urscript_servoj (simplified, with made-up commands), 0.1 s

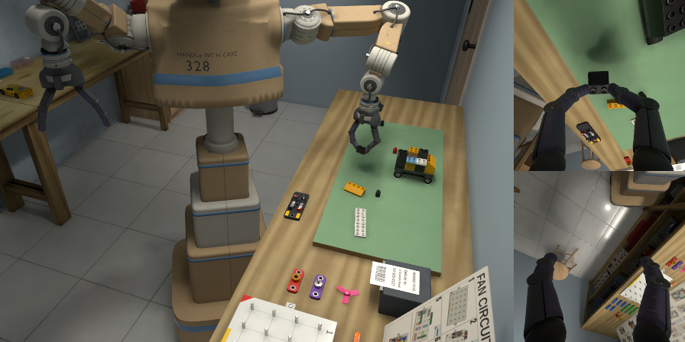R joints -37 147 45 86 -84 42 37, 403 -370 403, 0 0 -100, 0 100 0, 126, tips 0 -74 146, 0 74 147. L joints 57 96 -80 131 -69 -13 -18, 181 469 124, 1 0 -100, 78 62 1, 25, tips 0 20 145, 0 -21 146. Torso joints 585. Base. Camera 1369 -84 892, -81 13 -57, 16 99 0
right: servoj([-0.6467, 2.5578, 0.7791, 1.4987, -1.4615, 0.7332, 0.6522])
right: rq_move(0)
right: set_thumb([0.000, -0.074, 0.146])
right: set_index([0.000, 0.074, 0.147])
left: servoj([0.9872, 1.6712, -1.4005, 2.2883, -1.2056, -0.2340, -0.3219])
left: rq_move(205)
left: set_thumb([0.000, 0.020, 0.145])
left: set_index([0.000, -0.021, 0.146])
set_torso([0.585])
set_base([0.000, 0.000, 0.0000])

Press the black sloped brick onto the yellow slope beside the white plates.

right: servoj([-0.6474, 2.5588, 0.7786, 1.4968, -1.4611, 0.7337, 0.6514])
left: servoj([1.0243, 1.7367, -1.3193, 2.1380, -1.2660, -0.0866, -0.7721])
left: rq_move(235)
left: set_thumb([0.000, -0.008, 0.131])
left: set_index([0.000, 0.021, 0.122])
set_base([0.000, 0.000, 0.0001])
